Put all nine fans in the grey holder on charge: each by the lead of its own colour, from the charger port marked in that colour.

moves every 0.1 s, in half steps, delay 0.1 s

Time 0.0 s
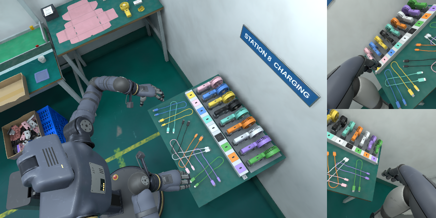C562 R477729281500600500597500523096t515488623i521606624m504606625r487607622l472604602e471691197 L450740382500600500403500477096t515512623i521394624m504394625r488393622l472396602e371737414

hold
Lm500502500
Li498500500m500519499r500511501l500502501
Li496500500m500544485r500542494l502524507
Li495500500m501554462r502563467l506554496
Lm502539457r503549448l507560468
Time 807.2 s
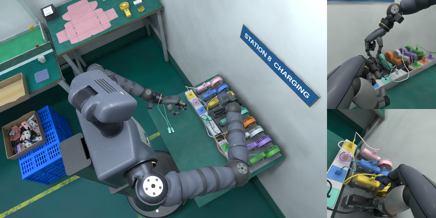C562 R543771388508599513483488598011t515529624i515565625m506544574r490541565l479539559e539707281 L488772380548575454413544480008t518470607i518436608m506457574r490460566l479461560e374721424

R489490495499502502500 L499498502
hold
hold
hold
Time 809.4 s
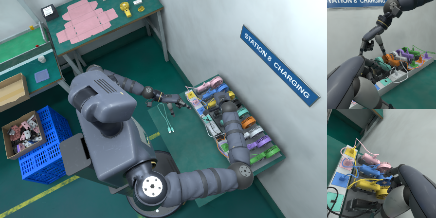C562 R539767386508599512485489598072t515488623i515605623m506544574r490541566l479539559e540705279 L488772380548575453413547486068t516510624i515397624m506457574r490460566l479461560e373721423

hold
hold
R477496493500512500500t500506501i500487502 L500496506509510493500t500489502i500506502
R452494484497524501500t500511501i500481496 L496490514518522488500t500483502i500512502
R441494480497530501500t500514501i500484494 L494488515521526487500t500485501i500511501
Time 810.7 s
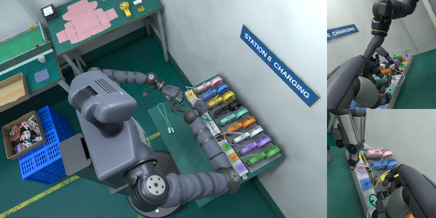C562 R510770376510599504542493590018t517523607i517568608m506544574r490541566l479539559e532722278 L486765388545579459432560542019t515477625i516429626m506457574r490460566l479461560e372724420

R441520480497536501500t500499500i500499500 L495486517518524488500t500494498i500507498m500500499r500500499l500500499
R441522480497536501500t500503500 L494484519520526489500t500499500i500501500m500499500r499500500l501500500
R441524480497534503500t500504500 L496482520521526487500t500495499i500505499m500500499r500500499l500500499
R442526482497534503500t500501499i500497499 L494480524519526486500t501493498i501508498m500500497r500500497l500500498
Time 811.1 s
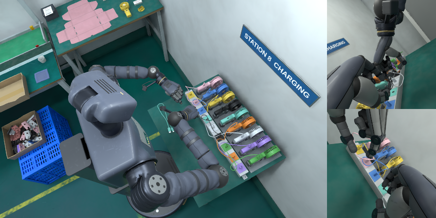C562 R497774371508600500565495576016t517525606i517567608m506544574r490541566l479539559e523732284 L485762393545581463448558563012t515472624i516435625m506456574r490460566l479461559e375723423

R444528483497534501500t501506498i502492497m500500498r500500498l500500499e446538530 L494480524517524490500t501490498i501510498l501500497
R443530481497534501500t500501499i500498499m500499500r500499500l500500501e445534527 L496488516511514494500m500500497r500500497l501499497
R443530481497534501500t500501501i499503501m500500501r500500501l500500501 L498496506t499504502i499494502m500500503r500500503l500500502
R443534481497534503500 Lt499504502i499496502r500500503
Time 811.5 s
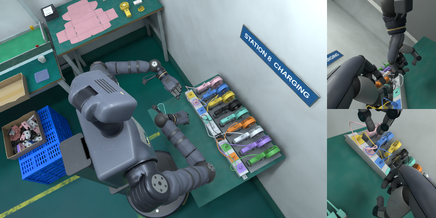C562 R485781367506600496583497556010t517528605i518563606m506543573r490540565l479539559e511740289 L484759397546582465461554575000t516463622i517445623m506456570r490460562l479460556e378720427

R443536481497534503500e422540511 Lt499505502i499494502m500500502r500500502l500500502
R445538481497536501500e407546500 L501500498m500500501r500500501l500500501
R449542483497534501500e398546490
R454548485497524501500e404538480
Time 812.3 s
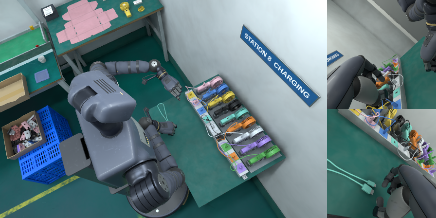C562 R466797361502600492597500523012t517528606i517566608m506544574r490540566l479539560e477756287 L484759397546582465461554575008t515469625i516437626m506457574r490460566l478461560e378720427

hold
R505516493506502502500
R509534489512502503500
R510536487512502503500
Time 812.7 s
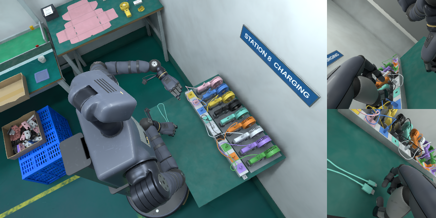C562 R467799360501600495597500523012t517528606i517566608m506544574r490540566l479539560e477756285 L484759397546582465461554574008t515469625i516437626m506457574r490460566l478461560e378720427

R507532488
R505528493
R503520499
R499510508
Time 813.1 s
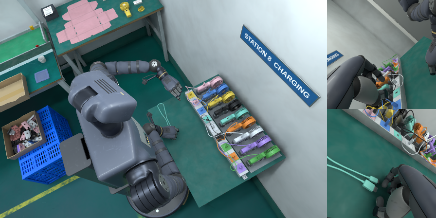C562 R468806358500600499597500522012t517528606i517566608m506544574r490540566l479539560e478757280 L484759397546582465461554575008t515469625i516437626m506457574r490460566l478461560e378720427

R497504518
R495500522
R495500522
R494500524
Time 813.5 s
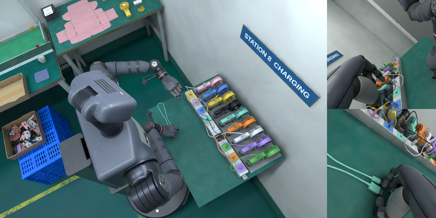C562 R467807362500600498598500522012t517528606i517566607m506544574r490540566l479539560e476757283 L484759397546582465461554575008t515469625i516437626m506457574r490460566l478461560e378720427

R495502522e498496521
R497504512e502498512
R499506502e502500501
Ri500501501
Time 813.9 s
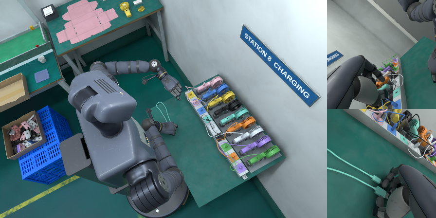C562 R466807366500600499598500522012t517528606i517566607m506544574r490540566l479539560e475756287 L484759397546582465461554575008t515469625i516437626m506457574r490460566l478461560e378720427

R501506498500500500500t501499500
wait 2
Rt500504500i500496501
hold
R499506497i500496501
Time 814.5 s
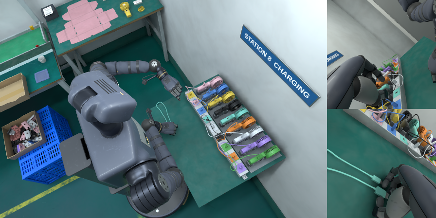C562 R467807366501600499597500522012t517528606i518565607m506544574r490540566l479539560e476756287 L484759397546582465461554575008t515469625i516437626m506457574r490460566l478461560e378720427

Rt500503501i500496501
Ri500496501
Rt500502500i500496501
Rt500499500i500499500
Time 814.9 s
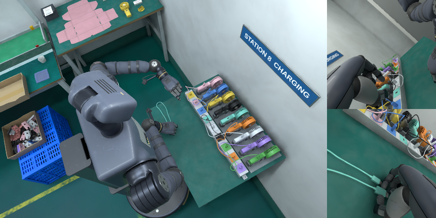C562 R467807366501600500598499522006t517532607i518561608m506544574r490540566l479539560e476756287 L484759397546582465461554575008t515469625i516437626m506457574r490460566l478461560e378720427

Rt501501499i501498499m500500499r500500499l500500499
Rt501504498i501496498m500500497r500500497l501500497
Rt501505498i501495498
Rt500505498i500494498m500500497r500500497l501500497
Rm500500497r500500497
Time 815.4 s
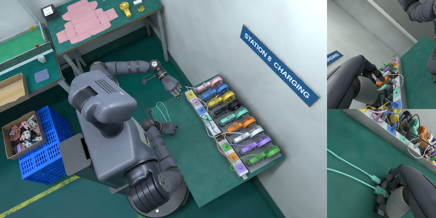C562 R467807366501600499598500522004t518533606i519561607m506544572r490540564l479539558e476756287 L484759397546582465461554575008t515469625i516437626m506457574r490460566l478461560e378720427

Ri501494498m500500497r500500497l500500498
Rm500500497r500500497l500500498
Rm500500497r500500497l500500498
R500496496t501509496i502490496m500500497r500501498l500501498 L503502493
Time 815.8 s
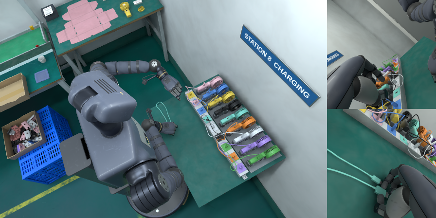C562 R467807366501600499597499522004t518533606i518560607m507544568r490540560l479539555e476756287 L484759397546582465461554575008t515469625i516437626m506457574r490460566l478461560e378720427

R504480495t501514493i502486493m500500497l500501498 L508506480
R516464494506498502500r499501498 L515506469
R527456492517496505500t501515492i503485492m500501498l500501499 L518506462e513520490
R537458489527494509500r500501499l500501499 L518504458
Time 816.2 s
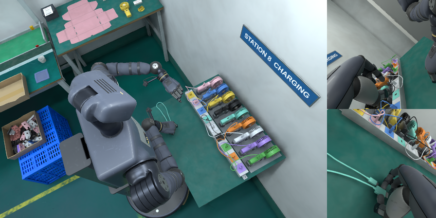C562 R468803365500600501597500523004t518533606i518560608m507544564r490541558l479540552e477756285 L485760393546582465461554575008t515469625i516437626m506457574r490460566l478461560e379722426

R541464489530492511500r500501499l500501499 L518504451
R541472489532490511500e555494432 L519504449
R540476488532490511500e553490429 L520506452
R541478489532492511500e547486429 L519508454
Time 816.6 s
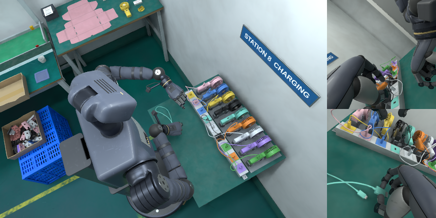C562 R476795364492597522596502529004t517533606i520559608m507545563r490542556l478542551e488756272 L489761383546582465461554575008t515469625i516437626m506457574r490460566l478461560e383726425

R541482491532492511500e541482428 L520510456
R539484490533492509500e538478429 L518512462
R539484490533490509500 L518514468
R539484490534490512500 L515518474
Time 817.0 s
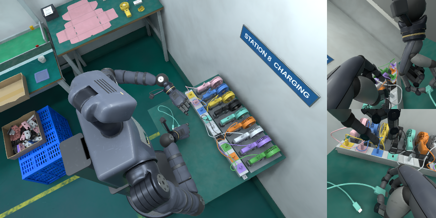C562 R485790363482588544594502535004t517533606i521560608m507545563r490542556l478542551e498752256 L494763374546582465461554575008t515469625i516437626m506457574r490460566l478461560e388731423

R536486491534492512500 L515518480
R534488492532492511500 L513518484
R533488494532490511500 L512518488
R530486495532490511500t503515492i501485490r500501499 L506514492
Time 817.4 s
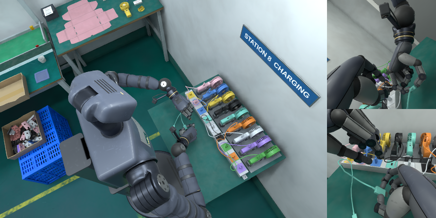C562 R492786361471573562591500542004t517533606i521560608m507545563r490542556l478542551e503746243 L497767369546582465461554575008t515469625i516437626m506457574r490460566l478461560e391735420

R525484497530492511500 L503506497
R516486498523494507500e492496477
R505492498512498503500e496498490
hold
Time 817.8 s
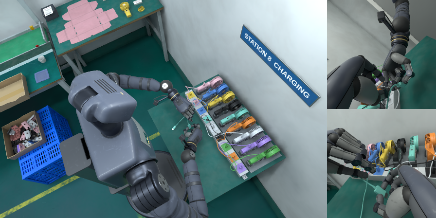C562 R497783361462556574588497547004t519533607i518559608m507545563r490543556l478542551e502744235 L498769368546582465461554575008t515469625i516437626m506457574r490460566l478461560e392737419

hold
hold
hold
hold
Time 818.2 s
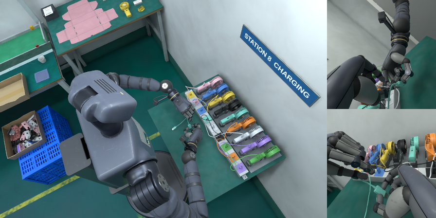C562 R497782361462555575588497547004t519533607i518559608m507545563r490543556l478542551e502744235 L498769368546582465461554575007t515469625i516437626m506457574r490460566l478461560e392737419

hold
hold
hold
hold
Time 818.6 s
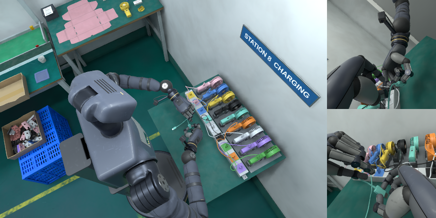C562 R497782361462555575588497547004t519533607i518559608m507545563r490543556l478542551e502744235 L498769368546582465461554575007t515469625i516437626m506457574r490460566l478461560e392737419

hold
hold
hold
Rt500515492
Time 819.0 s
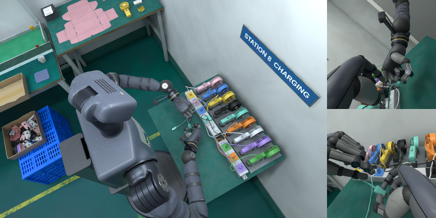C562 R497782361462555575588497547004t519533607i518559608m507545563r490543556l478542551e502744235 L498769368546582465461554575007t515469625i516437626m506457574r490460566l478461560e392737419

hold
L498500499500502500500
L492508492494504504500
L486520486490506509500
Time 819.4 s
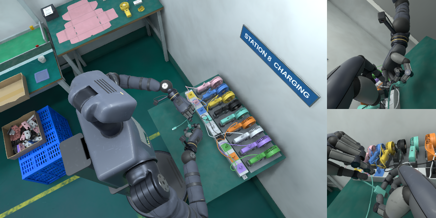C562 R497782361462555575588497547004t519533607i518559608m507545563r490543556l478542551e502744235 L498769368546582464462554575007t515469625i516437626m506457574r490460566l478461560e392737419

L489528480490506509500
L497532481493506506500
L502528486
L503520488
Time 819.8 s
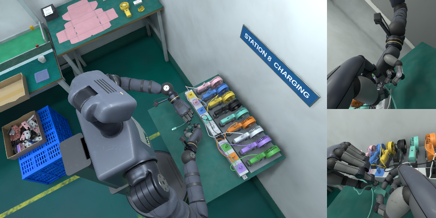C562 R497782361462555575588497547004t518533607i518559608m507545563r490543556l478542551e502744235 L496775364539581457462557573008t515469625i516437626m506457574r490460566l478461560e394739417

L501510492
hold
L500500500t500501499
hold
